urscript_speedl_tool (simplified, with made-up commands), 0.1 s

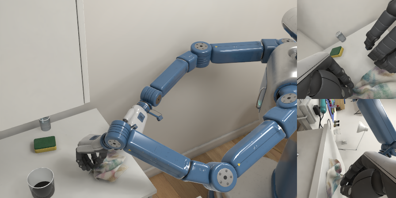R -84 1147 1098, -72 64 -27, 10 -30 -95, 0, tips 21 61 176, 30 77 178, 6 74 177, -18 74 173, -39 77 155. L -165 1145 983, -4 100 -6, 83 0 -56, 0, tips 20 -58 177, 31 -73 179, 5 -71 177, -18 -70 173, -39 -73 155. Camera 1206, 3 62 78, 100 -5 0

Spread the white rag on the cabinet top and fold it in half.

right: speedl(in_tool([0.000, 0.001, -0.006, 0.00, 0.00, 0.00]), a=5)
right: rq_move(255)
right: set_thumb([-0.007, -0.018, 0.015])
right: set_index([-0.001, 0.013, 0.006])
right: set_middle([0.000, 0.010, 0.004])
right: set_ring([0.000, 0.000, 0.000])
right: set_little([0.000, 0.000, 0.000])
left: speedl(in_tool([0.003, 0.003, -0.005, 0.00, 0.00, 0.00]), a=5)
left: rq_move(255)
left: set_thumb([0.000, 0.000, 0.000])
left: set_index([0.000, 0.000, 0.000])
left: set_middle([0.000, 0.000, 0.000])
left: set_ring([0.000, 0.000, 0.000])
left: set_little([0.000, 0.000, 0.000])
